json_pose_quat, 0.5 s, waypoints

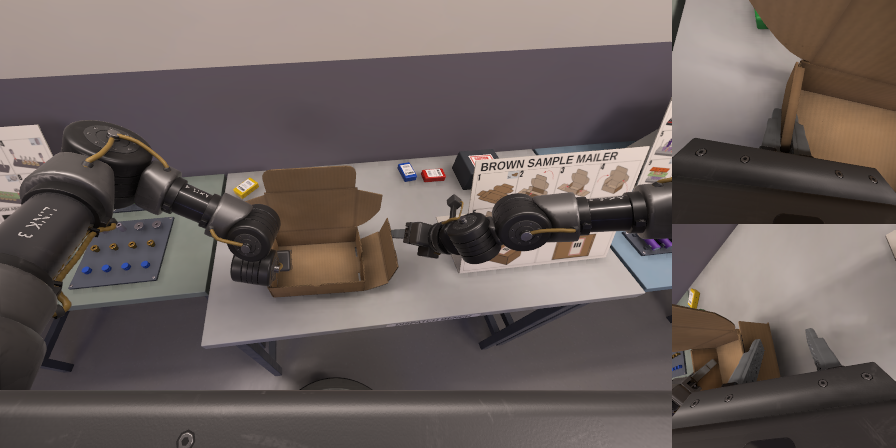R 507 -174 93, 51 40 -76, 6 -90 -43, 59. L 477 162 31, 53 4 -85, 7 -100 0, 9. Base. Head 0 54. Camera 121 -2 688, 58 0 -81, 0 -100 0
{"right": {"position": [0.507, -0.174, 0.093], "rotation": [0.222, -0.938, 0.033, -0.264], "gripper": 0.059}, "left": {"position": [0.477, 0.162, 0.031], "rotation": [0.012, -0.961, -0.035, -0.274], "gripper": 0.009}, "base": [0.000, 0.000, 0.000], "head": [0.000, 0.951]}

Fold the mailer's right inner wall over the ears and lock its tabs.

{"right": {"position": [0.503, -0.104, 0.087], "rotation": [0.257, -0.931, 0.040, -0.256], "gripper": 0.060}, "left": {"position": [0.479, 0.163, 0.024], "rotation": [0.011, -0.954, -0.026, -0.298], "gripper": 0.008}}
